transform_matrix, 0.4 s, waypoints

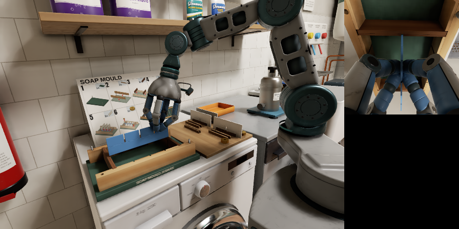R 481 175 114, 4 33 -94, -64 73 23, 2, tips 0 -11 156, 11 0 156, 0 11 157, -11 0 157. Base. Camera 7 466 327, 76 -57 -30, -61 -79 -7
matrix: -0.767 -0.640 0.044 0.481 -0.594 0.733 0.331 0.175 -0.244 0.228 -0.942 0.114; gripper: 0.002; thumb: 0.000 -0.011 0.156; index: 0.011 0.000 0.156; middle: 0.000 0.011 0.157; ring: -0.011 0.000 0.157
base: 0.000 0.000 0.000

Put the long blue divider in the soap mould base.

matrix: -0.774 -0.632 0.041 0.482 -0.585 0.738 0.336 0.175 -0.243 0.236 -0.941 0.112; gripper: 0.000; thumb: 0.000 0.013 0.140; index: -0.023 0.000 0.128; middle: -0.001 -0.026 0.127; ring: 0.026 0.000 0.127
base: 0.000 0.000 0.001
